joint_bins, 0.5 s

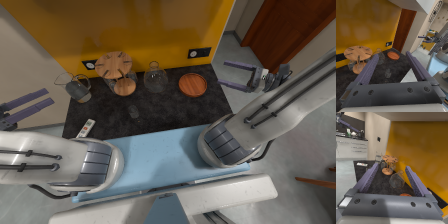R joints 68 33 132 56 94 4, 536 -279 1254, 56 83 -8, 83 -54 15, 80. L joints 79 25 127 49 100 40, 492 324 1294, 60 -79 -16, -72 -61 32, 80. Torso joints 890. Camera 222 -10 1611, 45 -7 -89, -16 -99 0

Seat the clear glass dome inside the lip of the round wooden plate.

80 152 114 160 104 136 255 128 128 128 128 128 128 255 128
